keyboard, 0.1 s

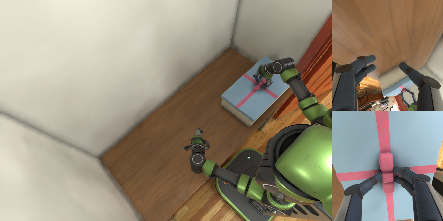R 412 1104 677, 4 100 -2, 67 -4 -74, 20, tips 0 -18 145, 12 19 147, -12 18 146. L 46 1135 363, 27 82 50, -27 -43 86, 52, tips 0 35 145, 12 -34 146, -12 -34 147. Base. Camera 1257, -13 89 43, 99 15 0

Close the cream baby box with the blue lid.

R> f1 w1 x15
